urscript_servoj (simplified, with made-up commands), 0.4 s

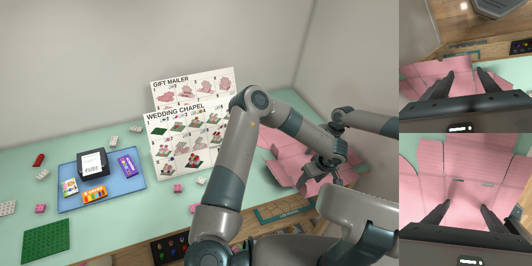R joints 100 26 -121 73 119 -65 -81, 705 -180 17, -8 17 -98, -90 -44 0, 96. L joints 112 -6 -118 99 95 -63 126, 541 -117 65, 23 5 -97, -42 90 -6, 72. Torso joints 605. Base. Camera -167 222 987, 71 10 -70, 13 -99 -1
right: servoj([1.7429, 0.4597, -2.1165, 1.2690, 2.0825, -1.1379, -1.4065])
right: rq_move(64)
left: servoj([1.9530, -0.1027, -2.0589, 1.7291, 1.6642, -1.0983, 2.2074])
left: rq_move(112)
set_torso([0.605])
set_base([0.000, 0.000, 0.0000])

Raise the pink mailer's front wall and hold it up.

right: servoj([1.7262, 0.4612, -2.1174, 1.2699, 2.0840, -1.1226, -1.4044])
left: servoj([1.9398, -0.1668, -2.1391, 1.7817, 1.5536, -1.1398, 2.3499])
set_base([0.000, 0.000, -0.0003])
